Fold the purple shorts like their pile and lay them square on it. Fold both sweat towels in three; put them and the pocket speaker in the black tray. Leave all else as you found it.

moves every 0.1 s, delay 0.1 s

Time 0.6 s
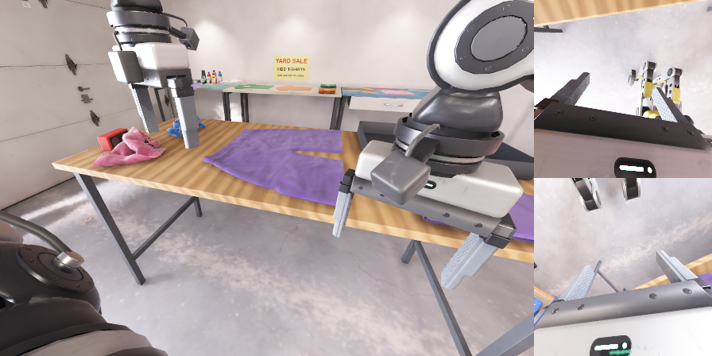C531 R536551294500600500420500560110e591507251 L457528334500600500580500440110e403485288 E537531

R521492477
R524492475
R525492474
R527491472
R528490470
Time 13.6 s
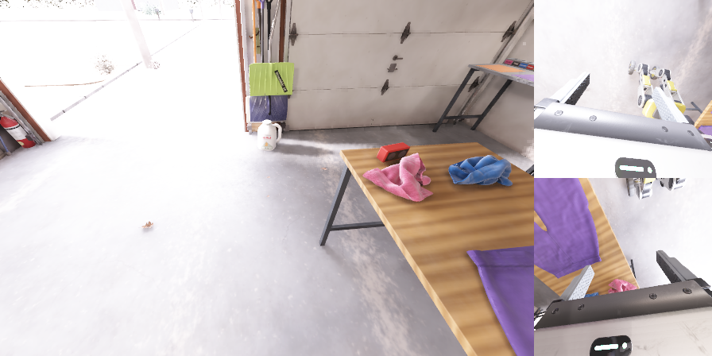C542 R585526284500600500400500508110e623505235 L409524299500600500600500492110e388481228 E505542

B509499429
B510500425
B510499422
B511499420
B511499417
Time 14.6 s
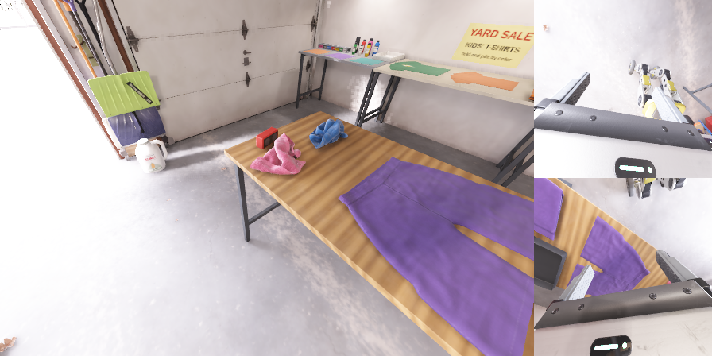C542 R585526284500600500400500508110e623505236 L409524299500600500600500492110e388481228 E505542

B511499416
B511500417
B511500419
B510499423
B510499426
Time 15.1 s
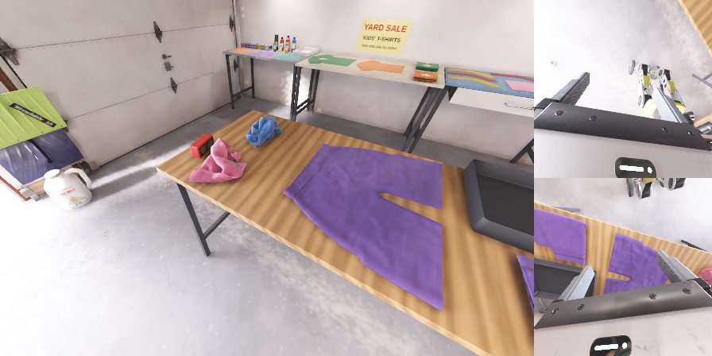C542 R585526284500600500400500508110e623505236 L409524299500600500600500492110e388481228 E505542

B509499430
B509500434
B508500439
B507500445
B507499450
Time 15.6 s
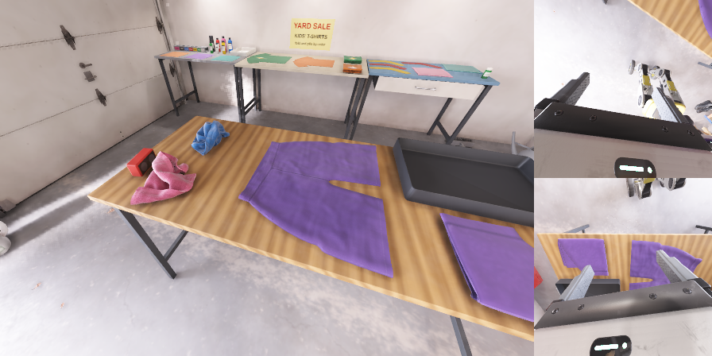C542 R585526284500600500400500508110e623505235 L409524299500600500600500492110e388481229 E505542

B506499456
B505500462
L499500499 B504500469
B503500475
B502500482
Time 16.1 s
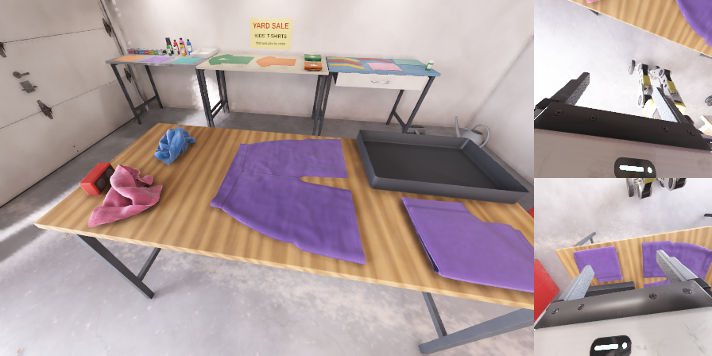C542 R585526284500600500400500508110e623505234 L409524299500600500600500492110e388481230 E505542

B502500489
hold
hold
hold
hold
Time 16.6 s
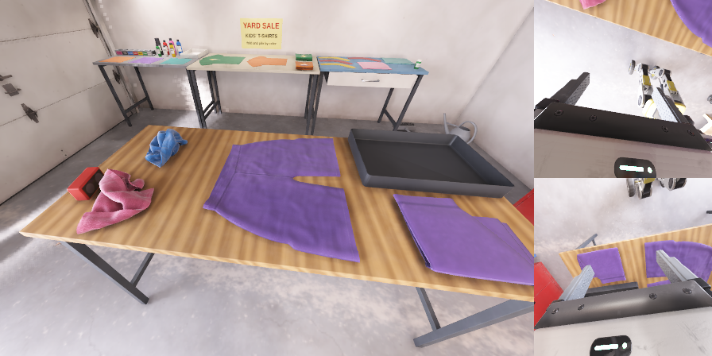C542 R585526284500600500400500508110e624505233 L409524299500600500600500492110e388481231 E505542

hold
hold
E495506
E485518
E478527
E481524
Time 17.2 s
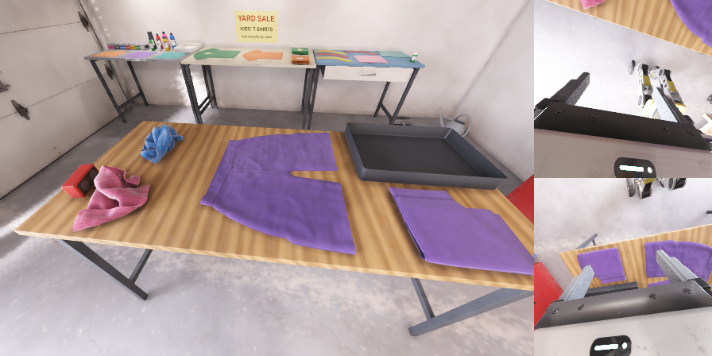C544 R583526287500600500400500505110e623504237 L407524297500600500600500495110e388481228 E503544

hold
hold
hold
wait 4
L499500500
L497501501501501499500
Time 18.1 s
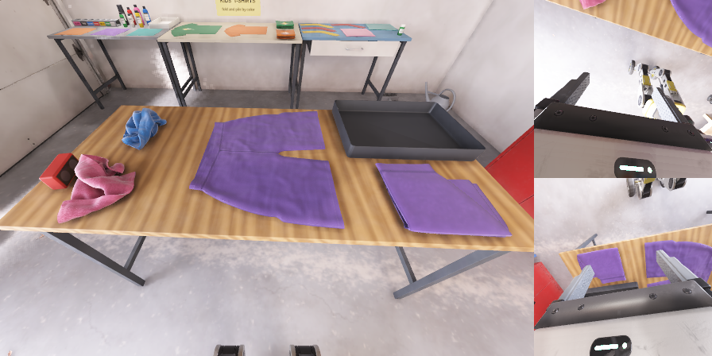C548 R580525292500600500400500500110e623503245 L404522293500600500600500500110e388480223 E500548

L493503503
L489505504502502498500
L485507505503503497500
L482510507504504496500e483522501
L479514509504505495500e481526503
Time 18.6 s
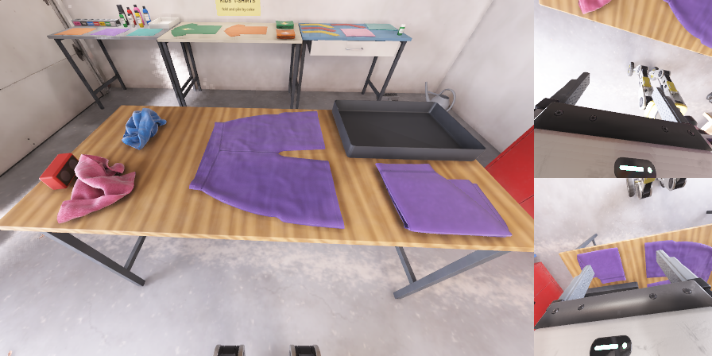C548 R580525292500600500400500500110e623503245 L400524294503600503600497497110e385484223 E500548

L478518511504506495500e481529505
L478521512504506495500e481532507
L478526514504507495500e481535510
L479531517503509495500e482538513
L483537519503511495500e484541517
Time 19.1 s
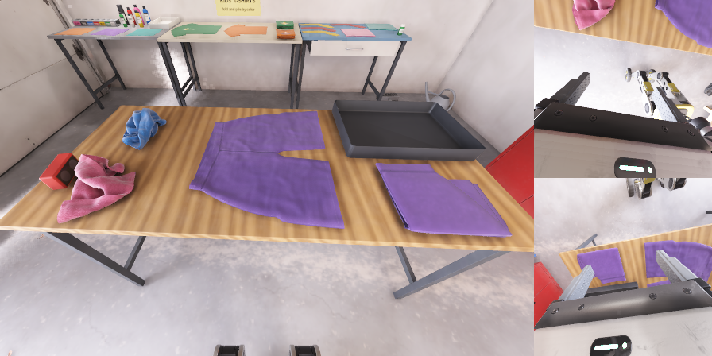C548 R580525292500600500400500500110e623503245 L388535300514599509598488485110e375500226 E500548

L487541522503512495500e486545520
L493544525503513496500e490544524
L499546528502515497500e493544528
L506548529502517498500e498544532
L513547532502518499500e501540535
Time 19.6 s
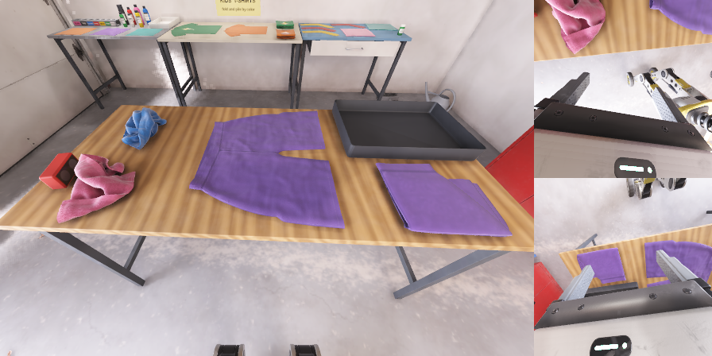C548 R580524292500600500400500500110e623503245 L382556312525596510591481462110e368523238 E500548

L520547533502520500500e507539539
L527543535502521501500e512536542
L532541534501522502500e516532542
L537536533502523503500e519525542
L540531532503523504500
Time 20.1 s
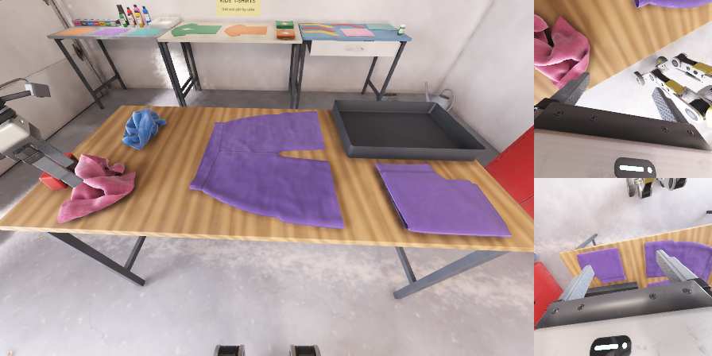C548 R580525292500600500400500500110e623503245 L394581330527596502570482431110e373544259 E500548

L542526531503523505500
L542521529503523506500
L541516526503522507500
L539512523503521507500
L537509521503520507500
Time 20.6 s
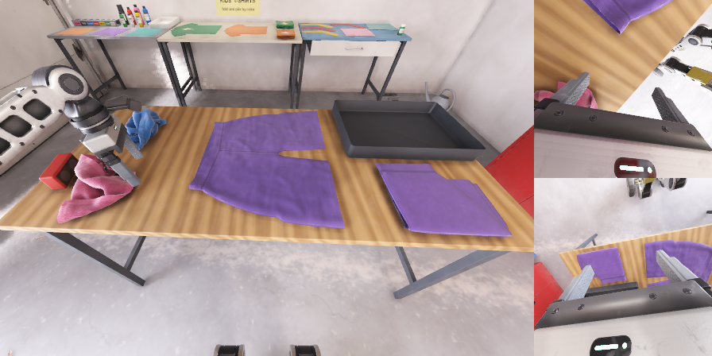C548 R580525292500600500400500500110e623503245 L416594346517598496536490407110e387553280 E500548

L534506518503518507500
L530504515503515506500
L525502513503513505500
L520501510503511505500
L515500507502508504500
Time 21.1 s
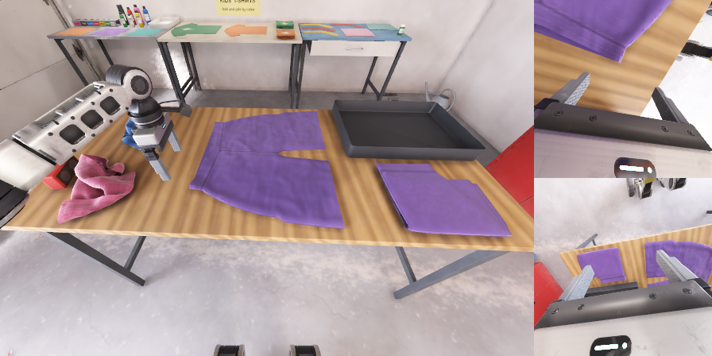C548 R580525292500600500400500500110e623503245 L433597355504600498506497400110e400554292 E500548

L510499505502505502500
L505499503501503501500
L502500501
hold
hold
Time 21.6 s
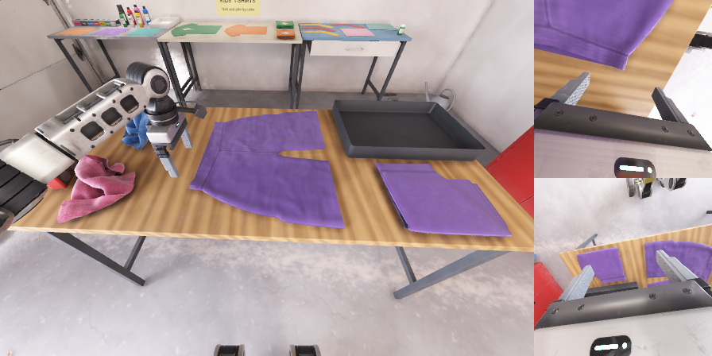C548 R580525292500600500400500500110e623503245 L438597358500600500497500400110e404554295 E500548

R498506502500497500500 L500502500
R495513505500494500495e502507507 L500503500500500500495
R494518506500492500500e502510509 L500504500
R493520507500491500497e502510509 L501504500500500500497
R492521508500489500500e502509509 L501505500
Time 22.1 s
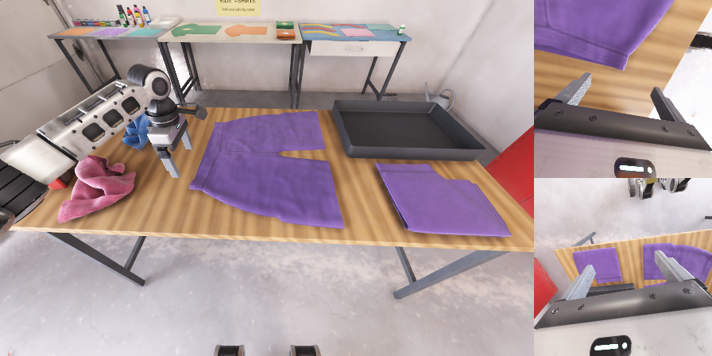C548 R578529294500600500400500493105e624506247 L438598358500600500497500400105e404554295 E500548

R492522509500489500496e501508509 L501505501500500500496
R491525509500488500500 L500506501
R490526509500487500496 L500506500500500500496
R490528510500487500500 L501505500
R490529511501486500496 L501506501500499500496
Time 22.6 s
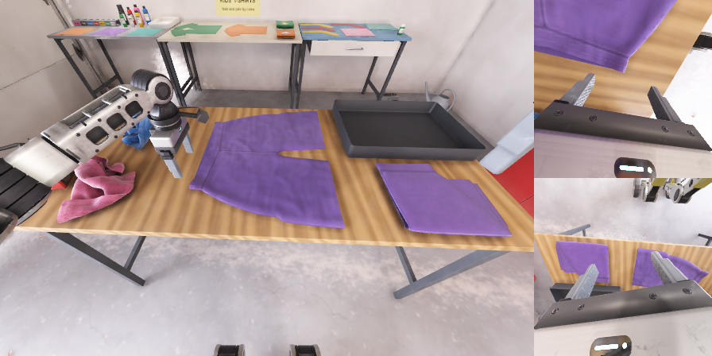C548 R574542298500600500404500471093e624509252 L438601358500600500497500400094e404555295 E500548

R489531511501485501500 L501507501
R488531511500485501495 L501507500500500500495
R488532512500485500500 L501507500
R488533512500484500495e495497515 L500507501500500500495
R488534512500483500500e494496516 L500508501
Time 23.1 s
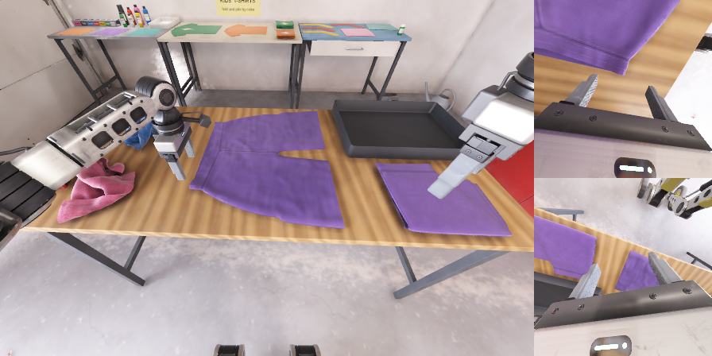C548 R568558304500600500415500447084e622510258 L439604358500600500497500400085e405556295 E500548

R488534512500483500496 L501507501500500500495
R488534513500484500500e493506522 L502507501
R488534513501484500495e493510522 L501507501500500500496
R488534513501484501500e491508522 L501508500
R487533512500484501495 L501508500500500500495
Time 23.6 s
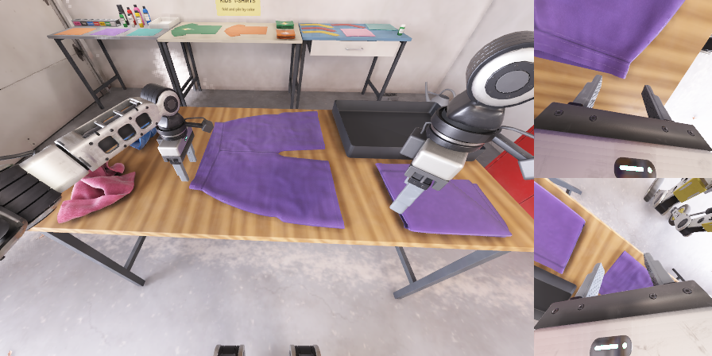C548 R561577311500600500436500424070e618511269 L439608359500600500497500400071e406558295 E500548

R488532512500484500500 L501507501
R488532512501485500496 L501507501500500500496
R489531511501485500500 L501507501
R489530511500486500497 L501507500500500500496
R490528511500486500500 L500506500
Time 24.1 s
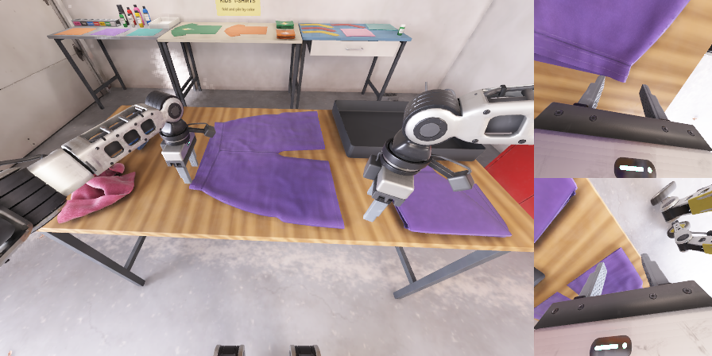C548 R555594317500600500460500408061e612515281 L440612359500600500497500400062e407559295 E500548

R490526510500487501496e487508517 L500506501500500500497
R491525509501488501500 L501505501
R492524508501489500500 L501505500500500500497
R492522508500490500500 L501505500
R493519507500490500495 L501505500
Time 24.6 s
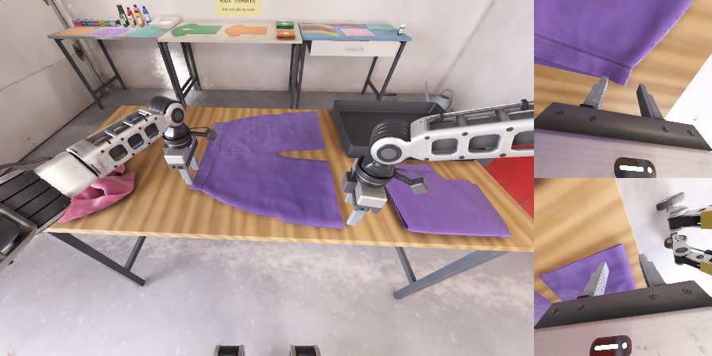C548 R550609322500600500483500401054e605520290 L440615359500600500497500400052e408560295 E500548

R494517507501491500500 L501504500
R495515506501493500500 L500503500
R496509503500496500500
hold
R500500500
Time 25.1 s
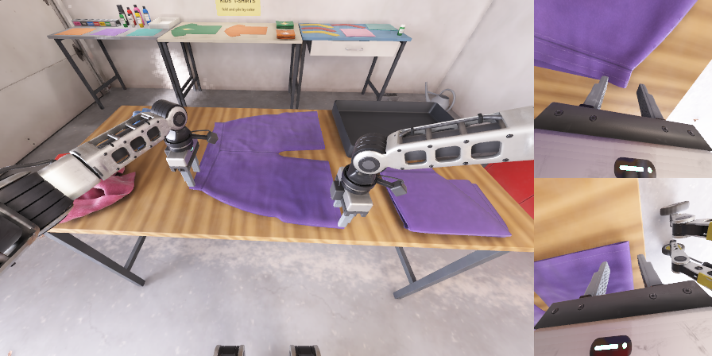C548 R547617325500600500497500400049e600525295 L440617359500600500497500400052e408561295 E500548

hold
hold
R501502500 L500502501
R501504500 L500505500
R501506500 L500506500
R500506501 L499506500
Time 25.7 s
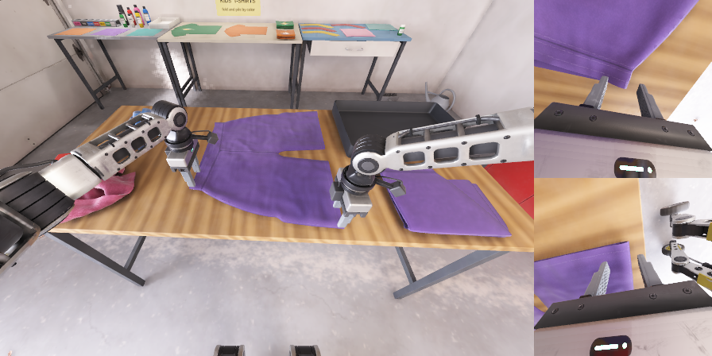C548 R547618325500600500497500400049e600525295 L440618360500600500497500400052e409561295 E500548

R500506501 L499506500
R500506500 L499506500
R500506500 L499506500
R500506500 L499506500
R500506500 L499506500
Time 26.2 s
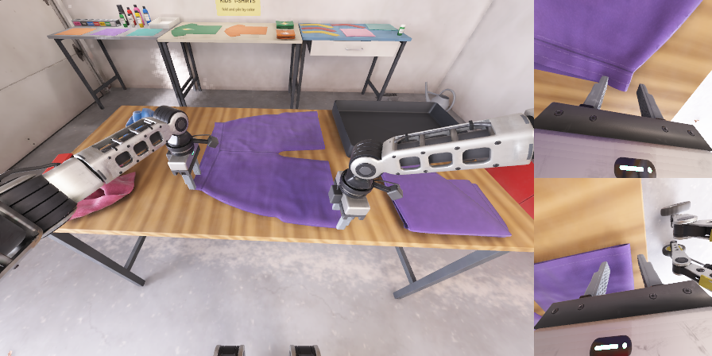C548 R547621326500600500497500400049e600527296 L440621360500600500497500400052e409562294 E500548

R500505500 L500505500
R500505501 L500506500
R501506500e501506500 L500506500
R501506500e502508499 L499506500e501503500
R501505500e502508499 L499505500e499499500
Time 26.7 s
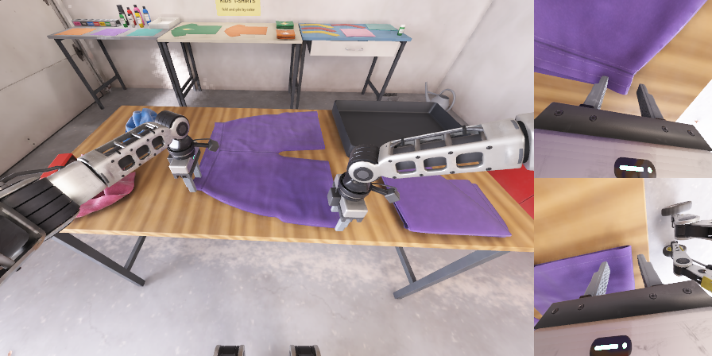C548 R547624326500600500497500400049e599529296 L439624360500600500497500400052e410563294 E500548

R500505501e501507499 L500504500
R500505500e502508498 L500504500
R500505500e501505499 L500505500
R500505500 L500505500
R499505500 L500505500
